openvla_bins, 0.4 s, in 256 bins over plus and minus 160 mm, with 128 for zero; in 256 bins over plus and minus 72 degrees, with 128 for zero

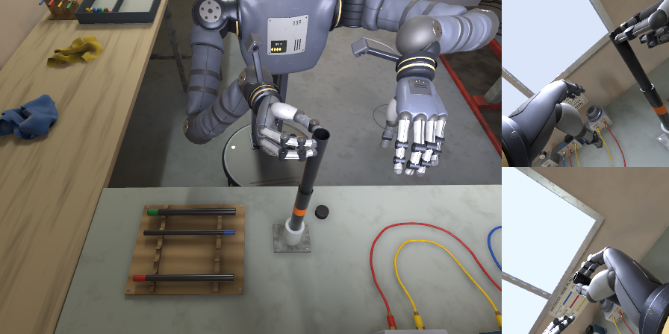R 98 -42 449, 79 39 -48, -60 66 -45, 19, tips 16 28 124, 24 61 125, 6 62 125, -9 40 59, -20 38 54. L 260 -24 520, -8 89 44, 17 -42 89, 96, tips 15 12 123, 21 -106 124, 4 -106 125, -13 -107 122, -28 -104 102. Base. Camera 1530, -1 -56 -83

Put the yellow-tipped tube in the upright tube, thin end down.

129 162 177 128 128 128 12 128 128 128 128 128 128 128 128 128 128 128 128 128 128 128 128 128 128 128 128 128 255 128 128 128 128 128 128 128 128 128 128 128 128 128 128 128 128 128 128
